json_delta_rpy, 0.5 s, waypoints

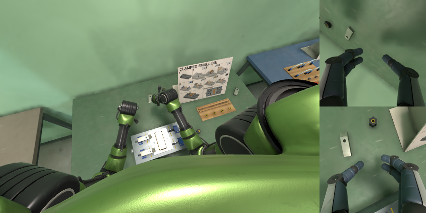R 485 -126 110, 36 -23 -91, -28 -95 13, 40, tips 0 -30 146, 12 27 146, -12 28 147. L 452 87 111, 51 -21 -83, -38 81 -44, 45, tips 0 31 146, 12 -30 147, -12 -30 147. Base. Camera 90 -15 856, 42 -11 -90, -25 -97 0

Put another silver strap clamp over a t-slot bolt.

{"right": {"position": {"x": -66.7, "y": -75.4, "z": 20.7}, "rotation": {"roll": 13.8, "pitch": 20.6, "yaw": -15.9}, "thumb": {"thumb_x": 0.0, "thumb_y": 0.2, "thumb_z": -0.1}, "index": {"index_x": 0.0, "index_y": -0.1, "index_z": -0.2}, "middle": {"middle_x": 0.0, "middle_y": -0.1, "middle_z": 0.1}}, "left": {"position": {"x": 31.6, "y": -34.6, "z": -4.4}, "rotation": {"roll": -25.6, "pitch": 22.4, "yaw": 49.3}, "grip": 0.36, "thumb": {"thumb_x": 0.0, "thumb_y": 0.1, "thumb_z": 0.0}, "index": {"index_x": 0.0, "index_y": -0.4, "index_z": 0.0}}, "base": {"forward": 0.1, "left": 0.1, "turn_left": 0.0}}
